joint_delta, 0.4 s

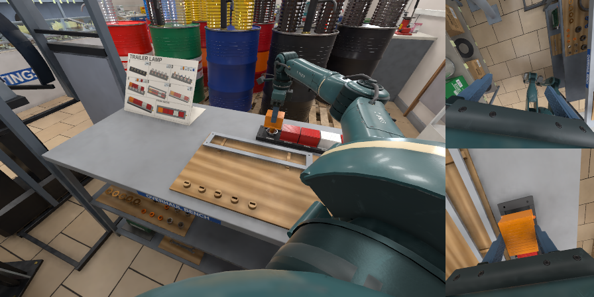R joints 83 69 -77 49 -97 93 -50, 449 -640 107, -1 -1 -100, 48 -88 0, 57. L joints 143 61 -114 92 117 -112 31, 401 361 356, 0 -1 -100, 0 -100 1, 110. Torso joints 299. Base. Head -40 40. Camera 94 -55 476, 58 -49 -65, -64 -77 0

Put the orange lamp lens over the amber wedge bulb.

R454498497497518454495490 B500500500 E500500
